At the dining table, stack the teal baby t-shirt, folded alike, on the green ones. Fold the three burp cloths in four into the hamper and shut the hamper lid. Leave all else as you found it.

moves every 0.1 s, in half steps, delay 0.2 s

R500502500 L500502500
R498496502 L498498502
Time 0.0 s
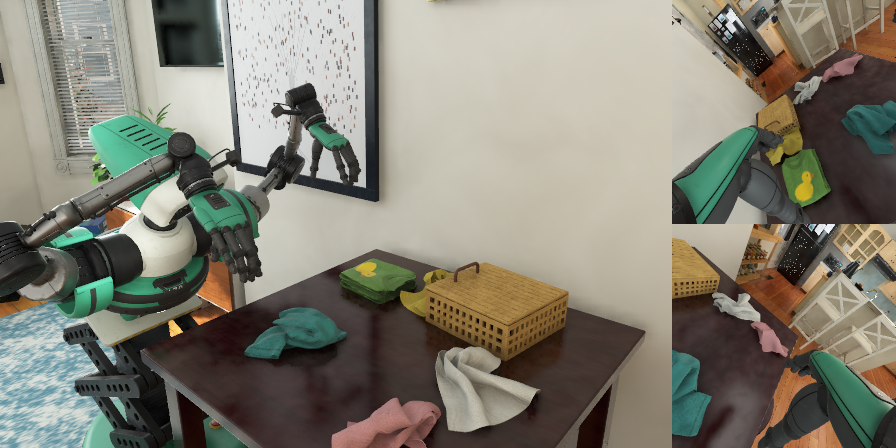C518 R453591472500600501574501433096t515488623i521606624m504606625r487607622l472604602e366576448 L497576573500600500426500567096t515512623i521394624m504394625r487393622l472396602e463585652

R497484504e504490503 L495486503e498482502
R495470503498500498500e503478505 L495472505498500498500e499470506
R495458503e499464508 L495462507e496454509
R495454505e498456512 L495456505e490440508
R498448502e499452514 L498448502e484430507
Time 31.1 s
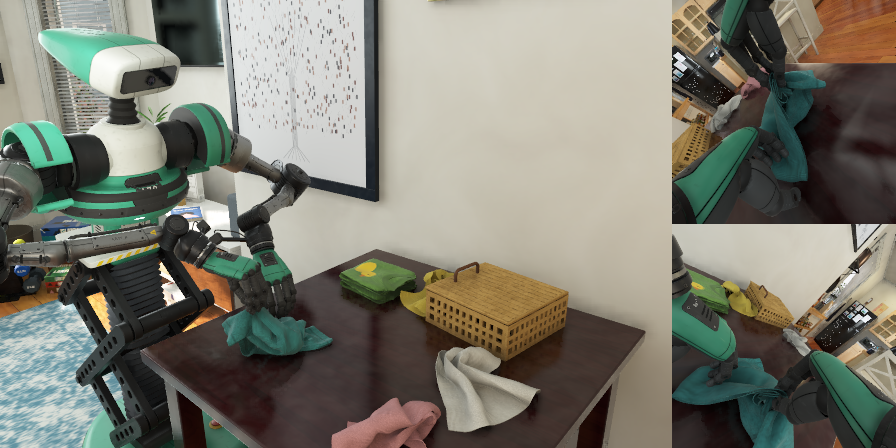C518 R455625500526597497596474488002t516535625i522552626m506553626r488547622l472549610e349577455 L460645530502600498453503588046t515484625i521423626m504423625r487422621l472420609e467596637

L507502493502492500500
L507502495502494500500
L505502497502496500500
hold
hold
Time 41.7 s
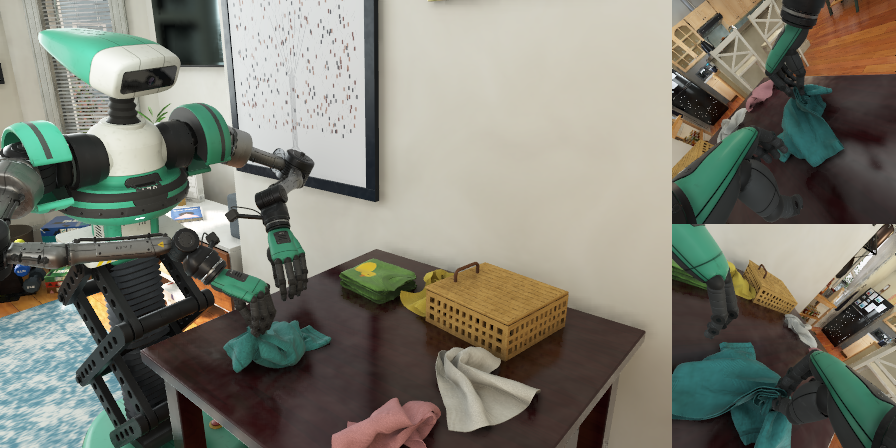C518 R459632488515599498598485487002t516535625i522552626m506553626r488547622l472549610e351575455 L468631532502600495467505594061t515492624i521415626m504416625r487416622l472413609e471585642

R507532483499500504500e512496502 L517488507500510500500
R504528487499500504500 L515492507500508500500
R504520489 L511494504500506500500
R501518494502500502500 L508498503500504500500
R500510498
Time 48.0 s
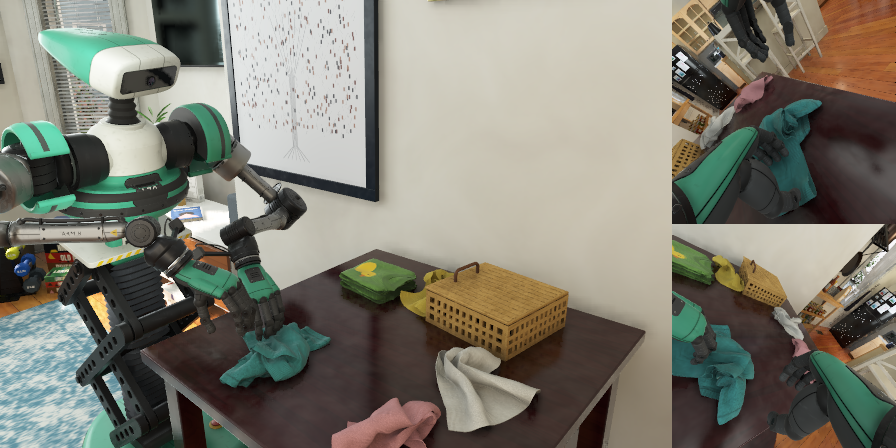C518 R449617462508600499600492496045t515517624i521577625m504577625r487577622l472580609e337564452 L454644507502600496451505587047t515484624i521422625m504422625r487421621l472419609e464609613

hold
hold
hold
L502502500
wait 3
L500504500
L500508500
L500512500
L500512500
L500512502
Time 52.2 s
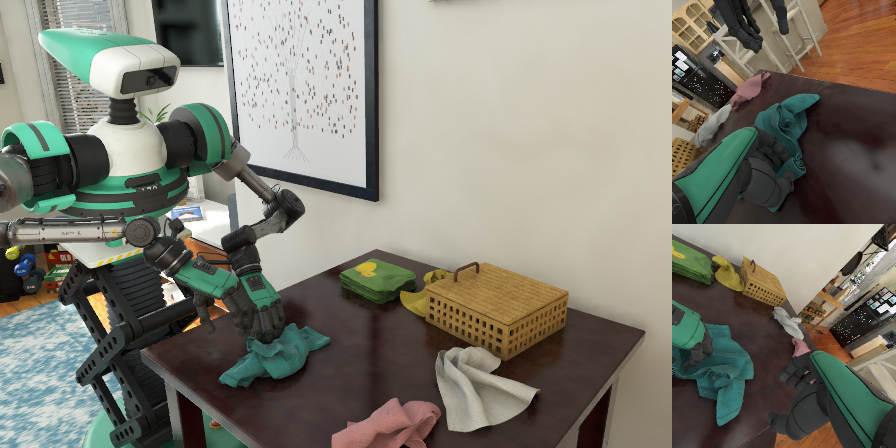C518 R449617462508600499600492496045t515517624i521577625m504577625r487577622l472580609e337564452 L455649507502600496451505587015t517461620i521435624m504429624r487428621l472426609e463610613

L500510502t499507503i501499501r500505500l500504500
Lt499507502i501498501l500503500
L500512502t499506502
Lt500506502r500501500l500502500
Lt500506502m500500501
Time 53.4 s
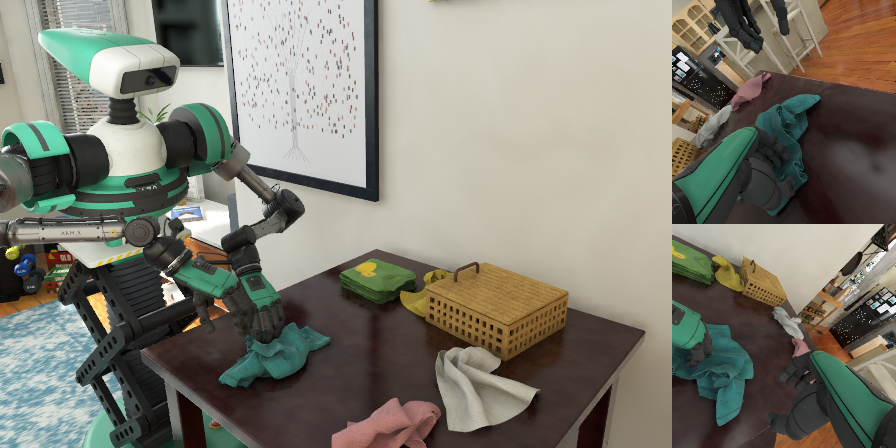C518 R448617462508600499600492496045t515517624i521577625m504577625r487577622l472580609e337563452 L455649507502600495451505587022t515469623i521432625m504432625r487431622l473430610e463610613

Lt501491499i500507499m500504500
L500510502t502484496i500510498m500506499
Lt502480493i499511497m500507498r500502500l500502500
Lt502483493i499510497m500506498r500503500l500502500
L500510502t501493498i500506499r500503500l500503500
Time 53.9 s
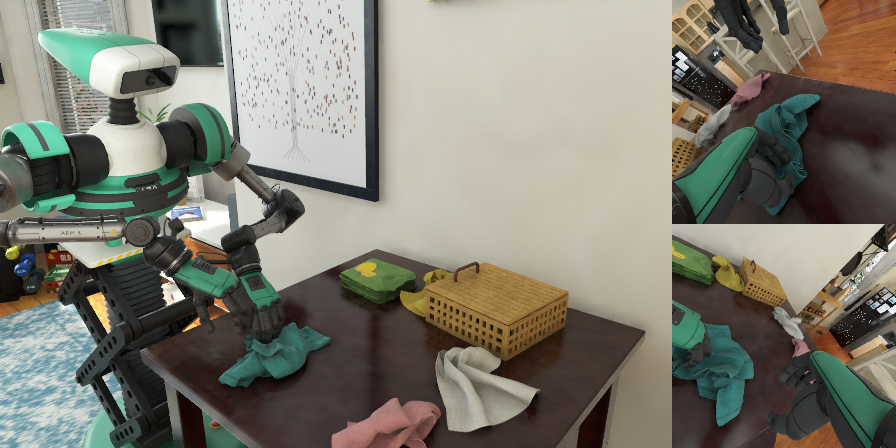C518 R448617462508600499600492496045t515517624i521577625m504577625r487577622l472580609e337564452 L455649507502600496451505587013t516463622i521436624m504433625r487435622l472433610e463610613

Lt500499501i500504500m500501501
Lt500502501i500502500r500502500l500503500
L500512502t500504502r500503500l500503500
Lt500505502i500501500m500500501r500503500
Lt500505502i500499501
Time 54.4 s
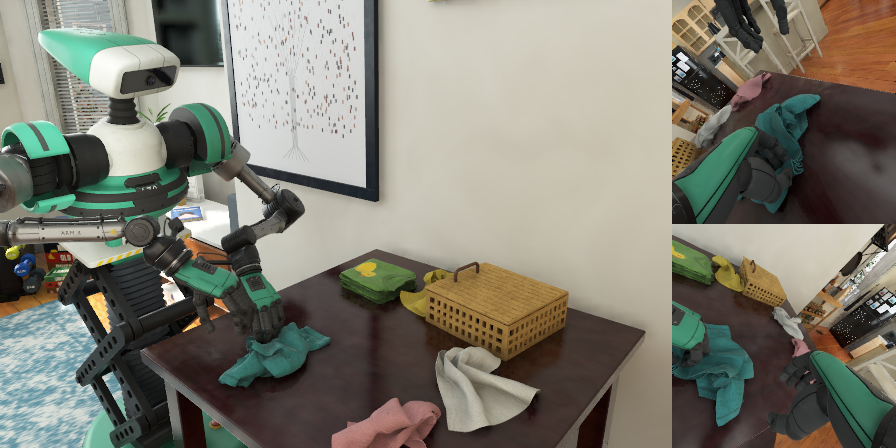C518 R449617462508600499600492496045t515517624i521577625m504577625r487577622l472580609e337563452 L455649507502600495451506587004t516458621i521440624m504438624r487439622l472438610e463610613

Lt500505502m500499501
Lt499505502r500501500l500501500
Lt499505502
Lr500501500
hold
Lt500506502i500498501r500501500l500501500
hold
hold
Lr500501500
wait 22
Lm500500501
Li500499501r500499500l500499500
L500512502t499503502i500501501m500501501
Lt500498500i500502500m500501500r500501500l500501500
L499512504t502484493i500509496m500505498r500502500
L499510504t503473487i499515494m500509497r500503500l500503500
Lt504473486i499516493m501508497
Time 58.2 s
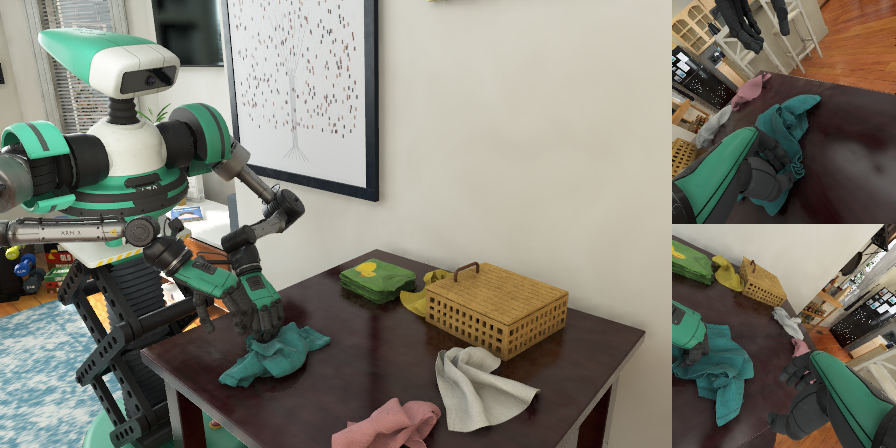C518 R448617462508600499600492496045t515517624i521577625m504577625r487577622l472580609e337563452 L455649506502600495451506587006t515461624i521441625m504439625r487442622l472440610e463610613

L500510502t504471484i499518493m501508497
Lt505470483i500519492
Li500520492
Lm500508497
Lt504470483r500501500
Lm500509496l500501500
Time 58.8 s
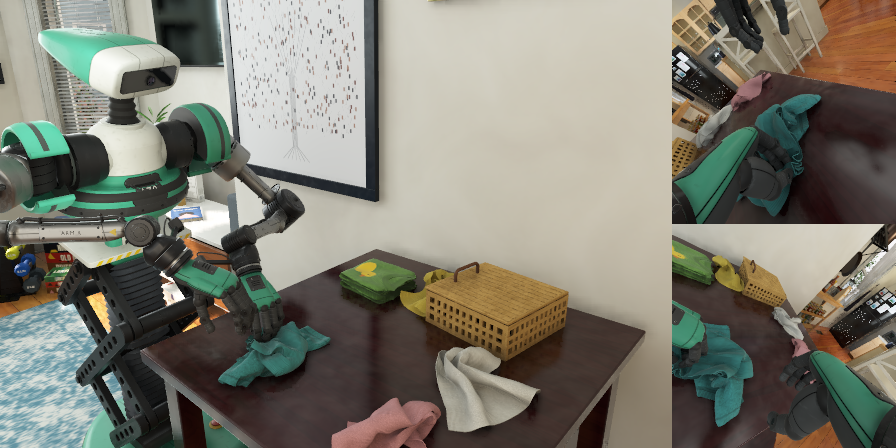C518 R448617462508600499600492496045t515517624i521577625m504577625r487577622l472580609e337563452 L455649507502600495451505587000t516457622i521441625m505442624r487445622l472443609e463610613

Lt504469482
Li498521491
Lr500501500
hold
L500498500500500500500t504471483i493517493l500501500
L500492502i492515493
L502482502m501510496r500501500
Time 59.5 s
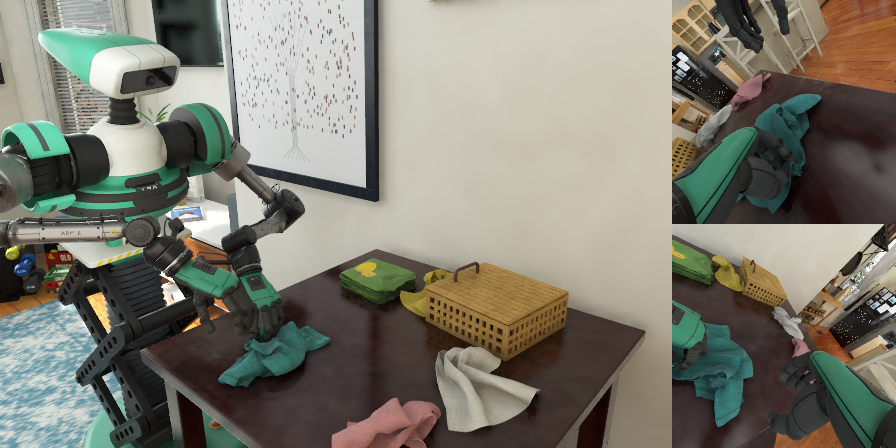C518 R449617462508600499600492496045t515517624i521577625m504577625r487577622l472580609e337563452 L455649507502600495451505587000t515454621i528446624m504443624r487447622l472444609e463610613

L506470503502500500500i493516493
L509460504t506472484i495518492
L509454504500502500500
L513454504500506500500l500501500
L517454505498508500500i491513493m500513494r500501500
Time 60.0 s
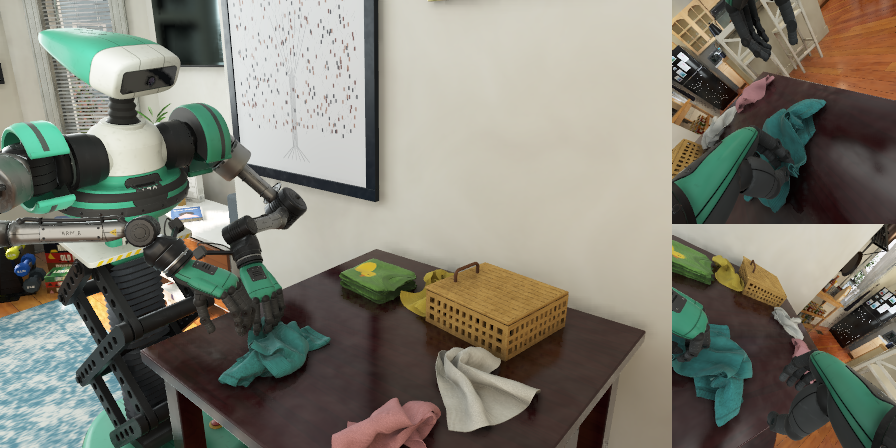C518 R449617462508600499600492496045t515517624i521577625m504577625r487577622l472580609e337563452 L456642507502600496451505587000t514453621i525444625m504441625r487448622l472445609e465608613

L521456508498510500500
L525456509498510500500i493515493m501513494
L529456507500508498500i496518492
L531458508500508498500
L535460510498510500500i493515493
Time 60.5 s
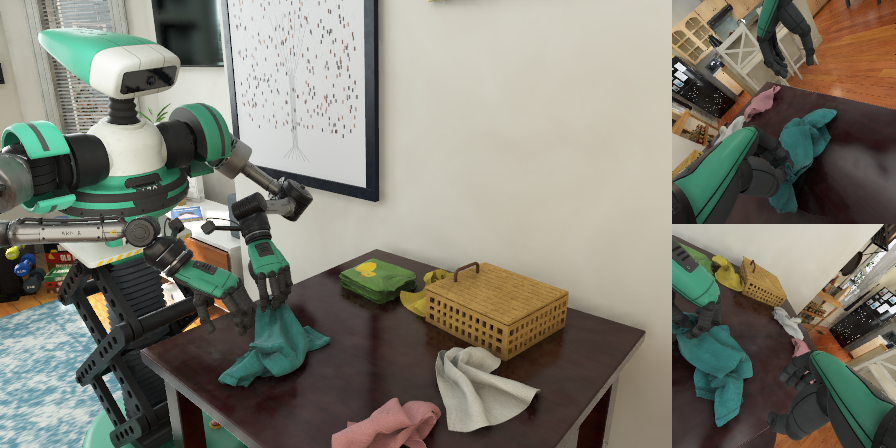C518 R449617462508600499600492496045t515517624i521577625m504577625r487577622l472580609e337563452 L461629509502600494458506590000t511450620i524445624m502440626r487448622l472446609e469603615

L541462511498510500500i492512494
L543464512500508500500e520466516
L539468509500508500500i495515492e518468513
L535474508498508500500t510478487i497516492
L529482507t511478487
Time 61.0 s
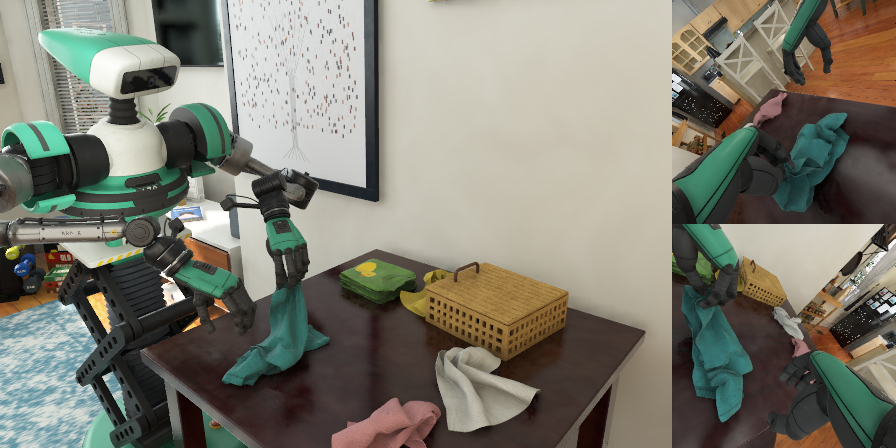C518 R449617462508600499600492496045t515517624i521577625m504577625r487577622l472580609e337563452 L471618512503600493465507594000t510447619i523447624m503438627r487448622l472446609e474595619

L522488504500502500500m502517492
L510496502
hold
hold
hold
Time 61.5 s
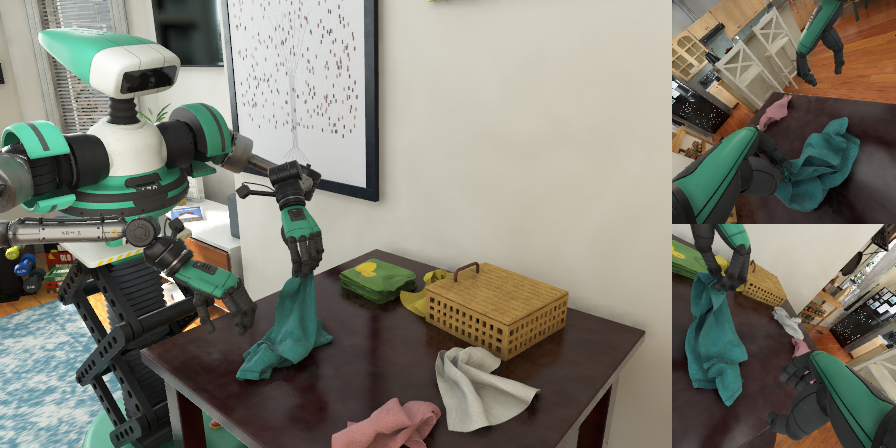C518 R449617462508600499600492496045t515517624i521577625m504577625r487577622l472580609e337563452 L478613513502600493469508595000t506447618i518446624m503437628r487448622l472446609e476591621

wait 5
L510500500
L523496498
L533492498
L541490495
L548492494498502498500
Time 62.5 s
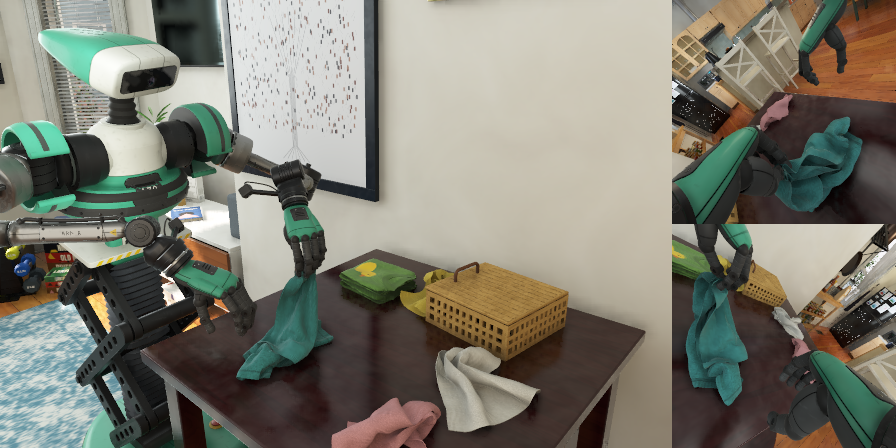C518 R449617462508600499600492496045t515517624i521577625m504577625r487577622l472580609e337563452 L480612513502600493469508595000t506447618i518446624m503437628r487448622l472446609e476591621

L550494495
L552496493
L550498493
L548500492
L548500490
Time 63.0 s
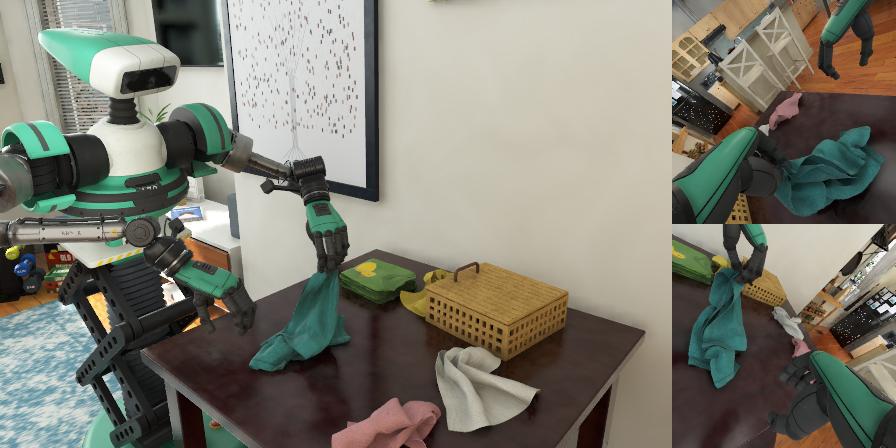C518 R449617462508600499600492496045t515517624i521577625m504577625r487577622l472580609e337563452 L493610511503600492470508595000t506447618i518446624m503437628r487448622l472446609e478589619

L548502490
L546502490
L546506490
L545512490
L545518490
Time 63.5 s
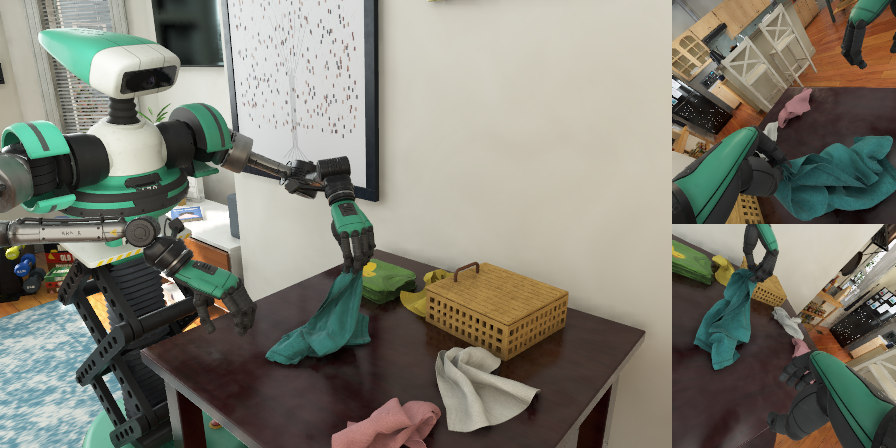C518 R449617462508600499600492496045t515517624i521577625m504577625r487577622l472580609e337563452 L506609509503600492470508595000t506447618i518446624m503437628r487448622l472446609e479588614

L543524489
L543528489
L543530487r500501499
L541536487
L539538487
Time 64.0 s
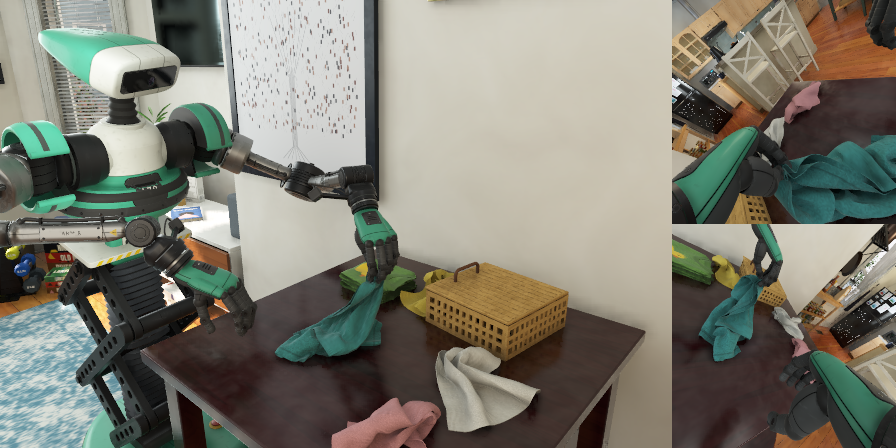C518 R449617462508600499600492496045t515517624i521577625m504577625r487577622l472580609e337563452 L517613506503600492470508595000t506447618i518446624m503437628r487448622l472446609e479589608

L537538488
L532536490
L524530492
L518522493
L511514498
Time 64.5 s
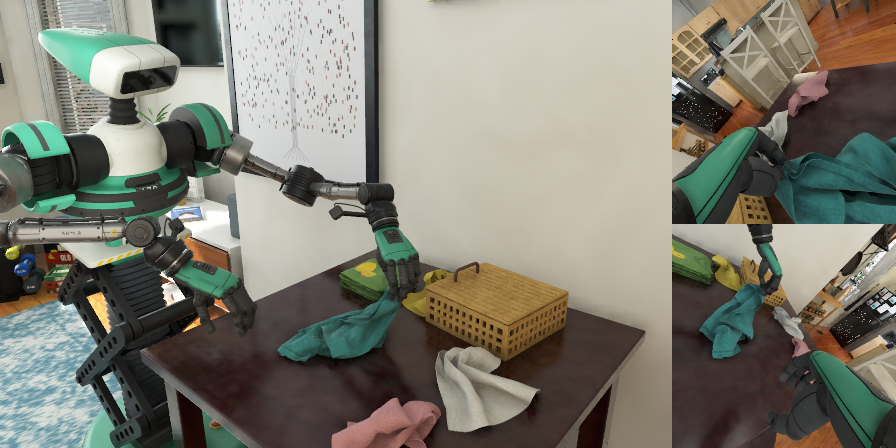C518 R449617462508600499600492496045t515517624i521577625m504577625r487577622l472580609e337563452 L529624503503600492470508595000t506447618i518446624m503437628r487448622l472446609e478589600

hold
L500500500
hold
hold
hold
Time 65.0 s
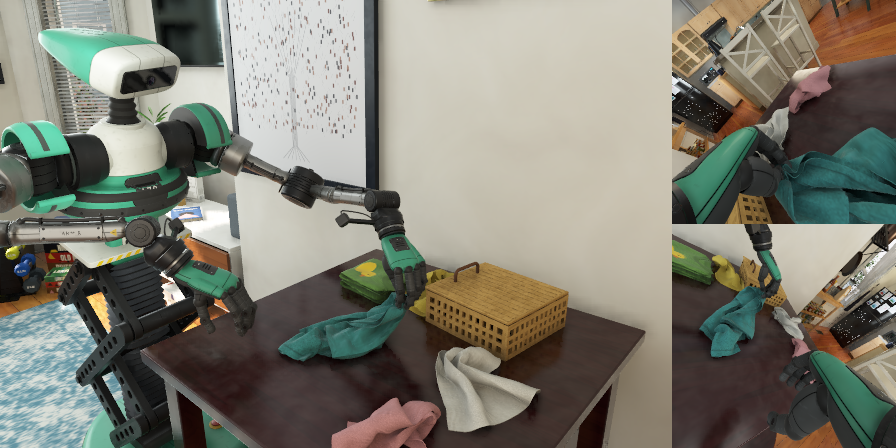C518 R449617462508600499600492496045t515517624i521577625m504577625r487577622l472580609e337563452 L532627502503600492470509595000t506447618i518446624m503437628r487448622l472446609e478590598

L494490501498500500500
L487474502
L485460505496500499500
L481452507
L474444508496500499500
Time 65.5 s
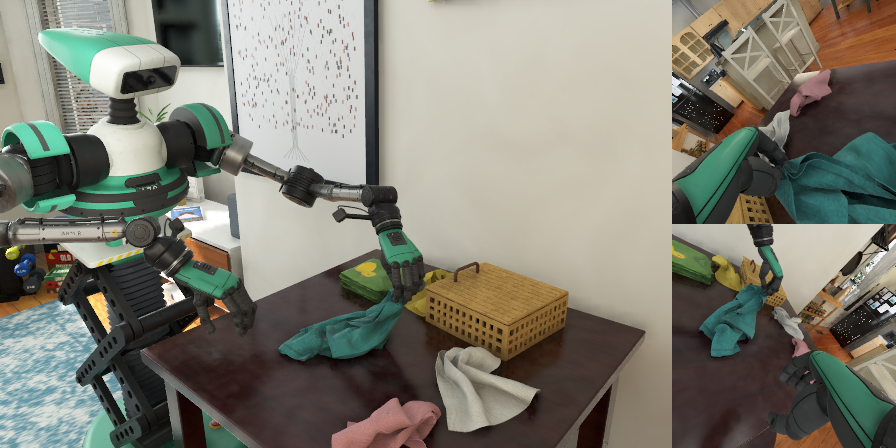C518 R449617462508600499600492496045t515517624i521577625m504577625r487577622l472580609e337563452 L530622502503600491470510595000t506447618i518446624m503437628r487448622l472446609e478589599

L472438507496500499500e510480524
L472436507496500499500
L472434507496500499500
L473434505494500499500
L473434505
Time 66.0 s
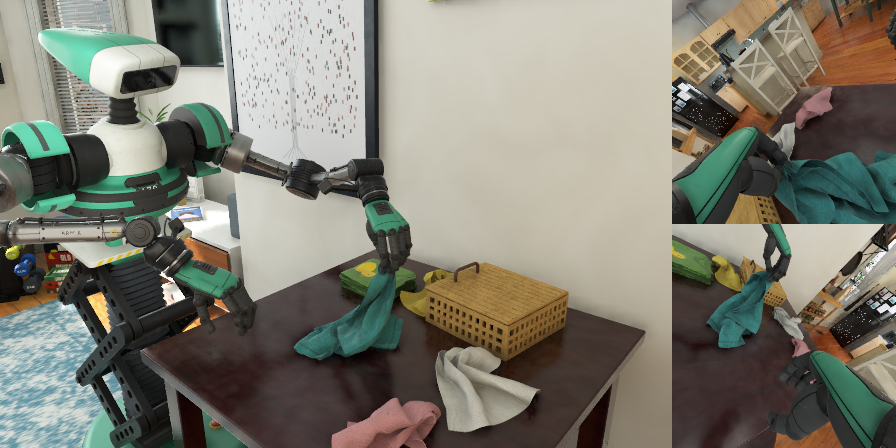C518 R449617462508600499600492496045t515517624i521577625m504577625r487577622l472580609e337563452 L523606504505599487470514594000t506447618i518446624m503437628r487448622l472446609e480586606

L472434507496500499500
L472436507494500499500
L472436507
L472434507496500499500
L473434505496500499500
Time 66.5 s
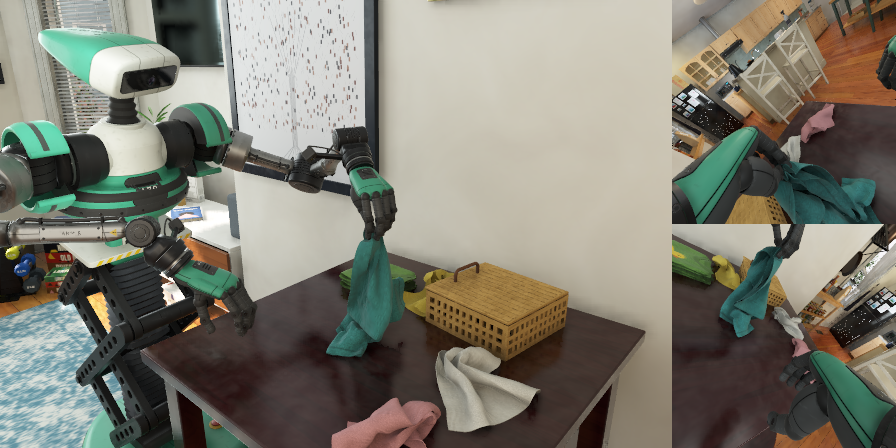C518 R449617462508600499600492496045t515517624i521577625m504577625r487577622l472580609e337563452 L515587505506598482470519593000t506447618i518446624m503437628r487448622l472446609e482582609

L472436507496500499500
L472434507494500499500
L472436507
L475442506496502499500
L477448504496500497500
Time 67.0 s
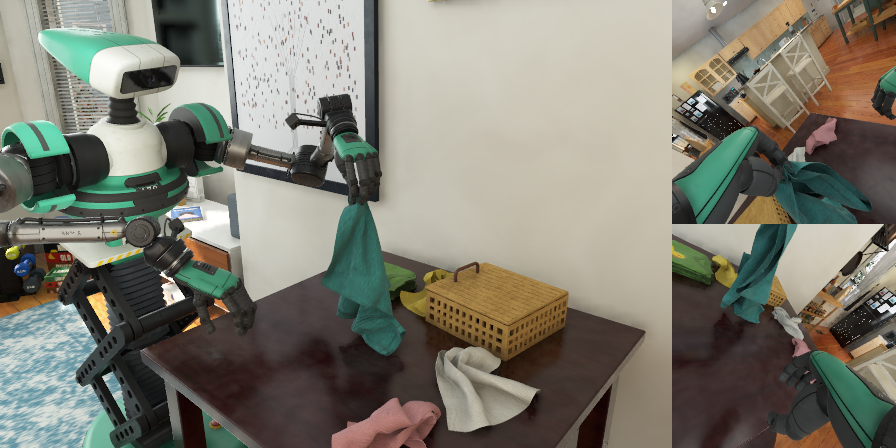C518 R449617462508600499600492496045t515517624i521577625m504577625r487577622l472580609e337563452 L508569507507597478470523592000t506447618i518446624m503437628r487448622l472446609e483577608

L481458505496500497500
L487468504
L493486503
hold
hold
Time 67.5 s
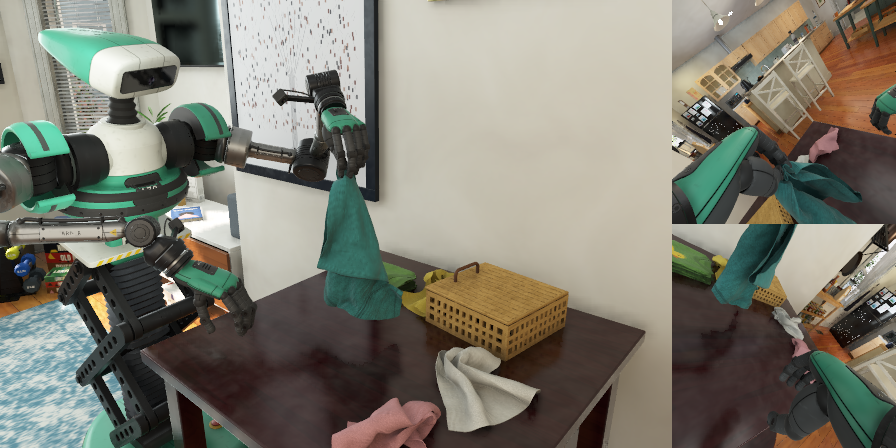C518 R449617462508600499600492496045t515517624i521577625m504577625r487577622l472580609e337563452 L503557508508596475471526592000t506447618i518446624m503437628r487448622l472446609e485573606

L500502500
hold
hold
hold
hold
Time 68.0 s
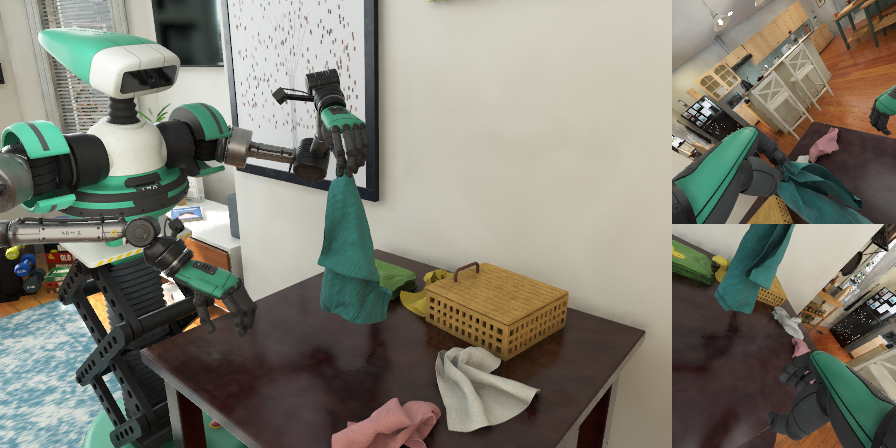C518 R449617462508600499600492496045t515517624i521577625m504577625r487577622l472580609e337563452 L503557508508597475471526592000t506447618i518446624m503437628r487448622l472446609e485572606

hold
hold
hold
hold
hold
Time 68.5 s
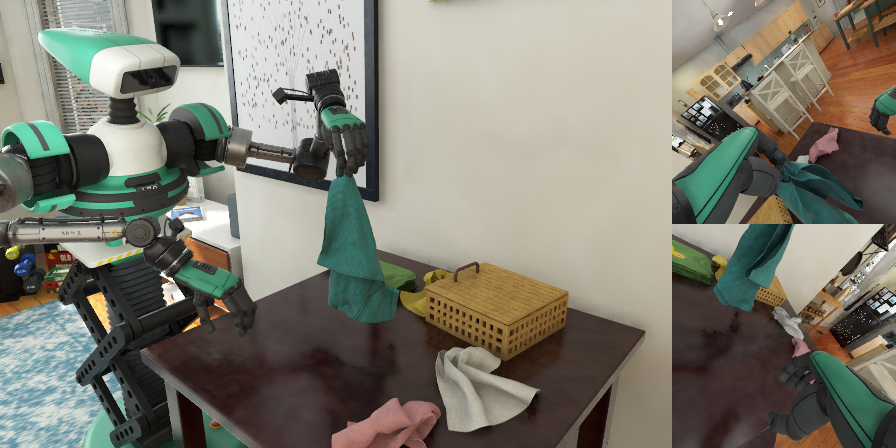C518 R449617462508600499600492496045t515517624i521577625m504577625r487577622l472580609e337563452 L503557508508597475471526592000t506447618i518446624m503437628r487448622l472446609e485572606

hold
hold
hold
hold
hold
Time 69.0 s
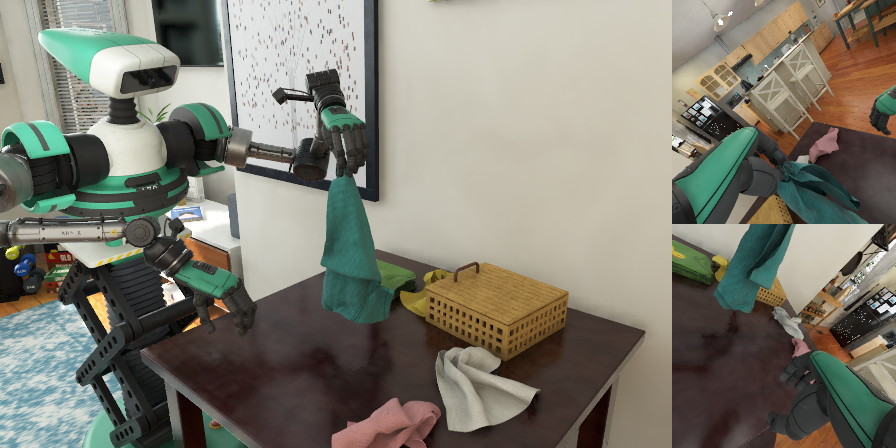C518 R449617462508600499600492496045t515517624i521577625m504577625r487577622l472580609e337563452 L503557508508597475471526592000t506447618i518446624m503437628r487448622l472446609e485572606

hold
hold
hold
hold
hold
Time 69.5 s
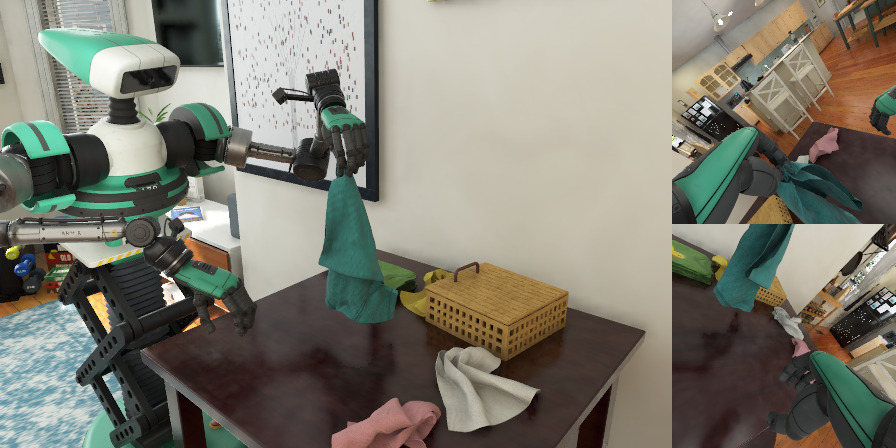C518 R449617462508600499600492496045t515517624i521577625m504577625r487577622l472580609e337563452 L503557508508597475471526592000t506447618i518446624m503437628r487448622l472446609e485572606

hold
hold
hold
hold
hold
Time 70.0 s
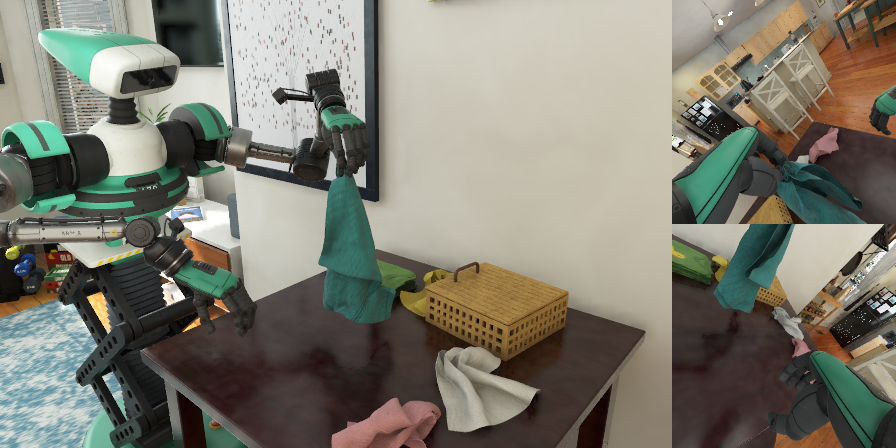C518 R449617462508600499600492496045t515517624i521577625m504577625r487577622l472580609e337563452 L503557508508597475471526592000t506447618i518446624m503437628r487448622l472446609e485572606

hold
hold
hold
hold
hold
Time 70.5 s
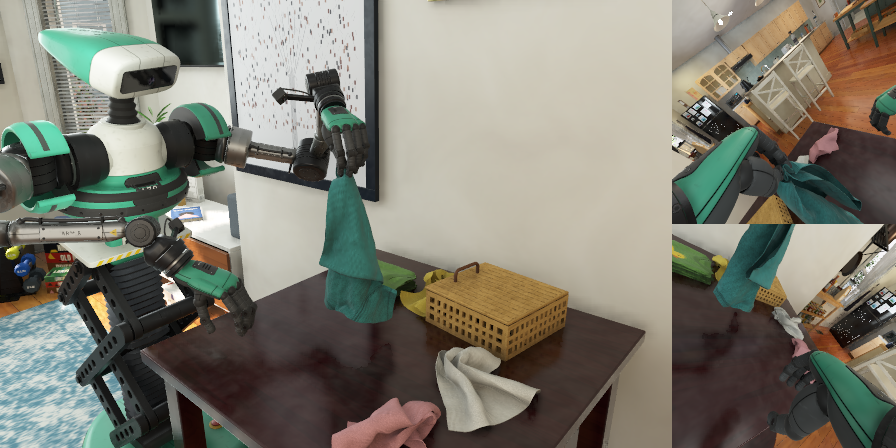C518 R449617462508600499600492496045t515517624i521577625m504577625r487577622l472580609e337563452 L503557508508597475471526592000t506447618i518446624m503437628r487448622l472446609e485572606

hold
hold
hold
hold
hold
hold
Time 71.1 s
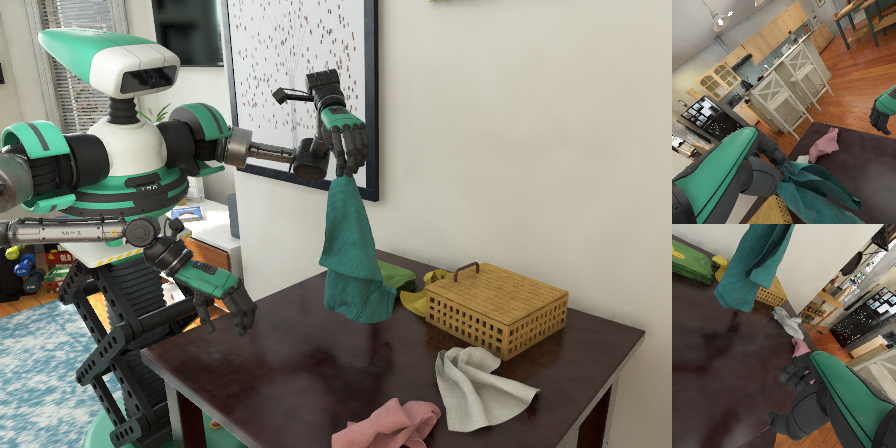C518 R449617462508600499600492496045t515517624i521577625m504577625r487577622l472580609e337563452 L503557508508597475471526592000t506447618i518446624m503437628r487448622l472446609e485572606

R503500505502504498500t500505500i500495500m500495500r500495500l501495500 L498502502500498500500
R507500507507506495500t500510499m500497500 L498504502500496500500
R510500512511510494500t500502500i500499500r500498500l500498500 L498506500500494500500
R512500514514514492500t500505499i500497499m500498499r500499500l500499500 L498506500500492500500
R515498517516516491500t500498500i500499500m500498500 L498508500500492500500e502494502
R517496517516516489500 L498508502500492500500e501494504
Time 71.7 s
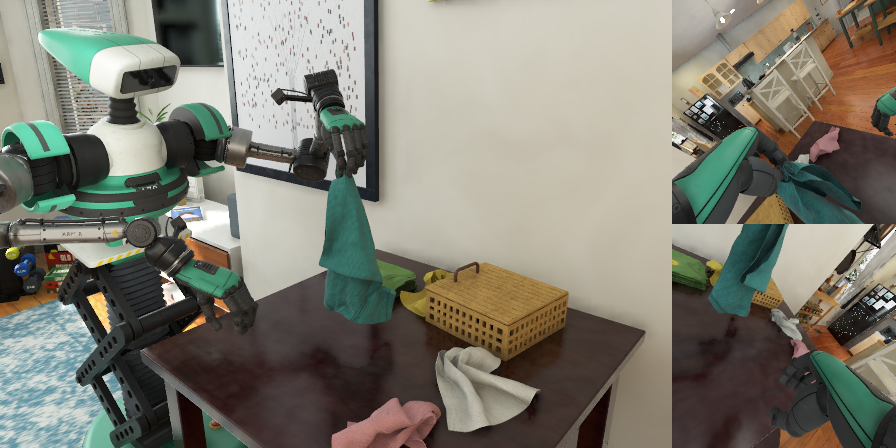C518 R450616464511599504599489490035t515523624i521573625m504574625r487573622l473575609e337564452 L503557508509597475468526591000t506447618i518446624m503437628r487448622l472446609e485573606

R519496520516516489500 L498506502500490500500e502496502
R518496522518518489500 L496508499500490500500
R517498519518518489500 L496508499500490500500
R517498517518518489500 L496508499500492500500
R517498519518516489500 L496508499500492500500
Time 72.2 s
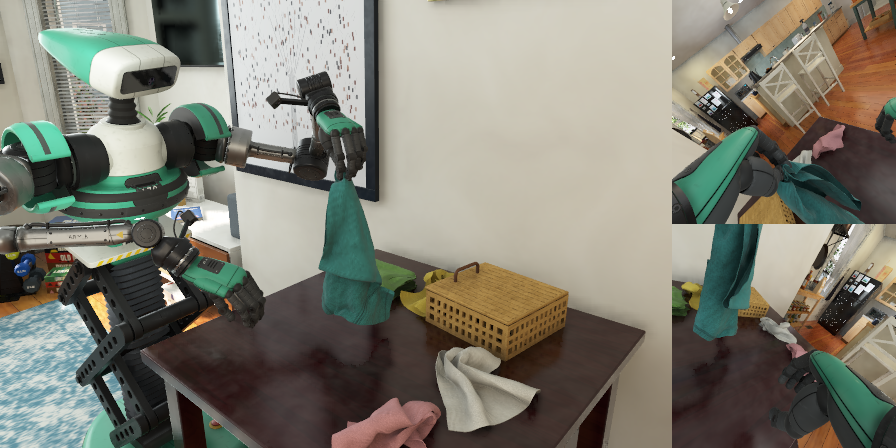C518 R455615469521597515595483475035t515522624i521572625m504572625r487573622l473575609e338567452 L502559508511597476461526588000t506447618i518446624m503437628r487448622l472446609e485572607

R517498521516516489500 L496508501500490500500
R517498519516518489500 L498508502500490500500
R517500519518518489500 L498508500500490500500
R517500521518518489500 L496508499500490500500
R517500521518518489500 L496508499500492500500
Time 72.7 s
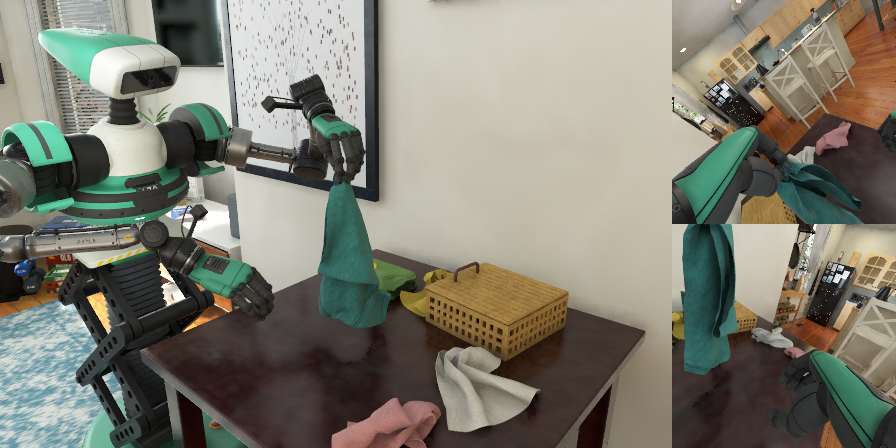C518 R461613475535590527587480454035t515522624i521572625m504572625r487573622l473575609e339572453 L502561508513597477453526584000t505447618i518446624m503437628r487448622l472446609e485573607

R517498519516518489500 L498508500500492500500
R519498520516516489500 L498508502500490500500
R517500521518516489500 L496508501500490500500
R517500521518518489500 L496508499500490500500
R517498521516518489500e514524511 L498508500500490500500
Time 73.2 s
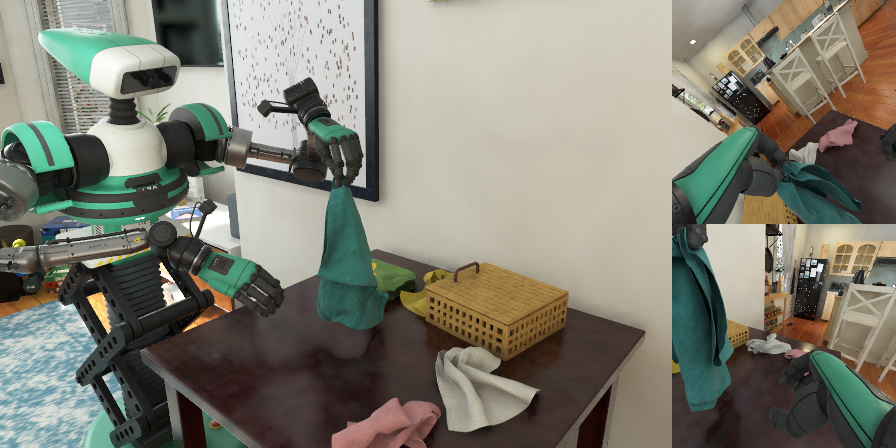C518 R466612481549580535576481438035t515522624i521572625m504572625r487573622l473575609e341579455 L501562508515597478446526580000t505447618i518446624m503437628r487448622l472446609e485573606

R518498522516518489500 L498506500500490500500i501518492
R518498522518518489500 L496506499500490500500
R517502521518516489500 L496508501500492500500
R517500521516516489500 L496508501500492500500i497505497r500501500l501501500
R517500521518518489500 L498508500502490500500i497503498
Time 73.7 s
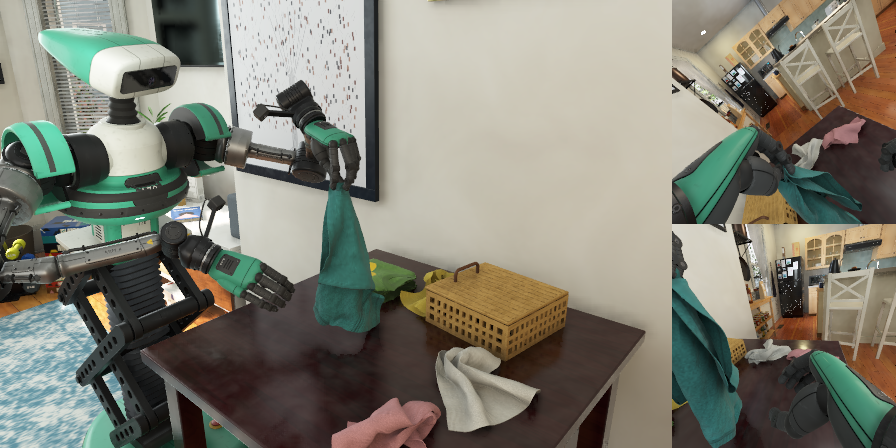C518 R471611486563568538562486423035t515521624i521572625m504572625r487573622l473575609e345588459 L500564507516597480438526574000t508445618i523457620m504436628r487448622l472446609e484574605

R518500522518518489500 L498508500502490500500
R518500522516518489500 L496508499500492500500i498506497
R517500521516516491500e523524520 L496508499500492500500i499507496
R513498519514514492500 L498508500500492500500i499508496
R511500516512510492500 L498506500500494500500
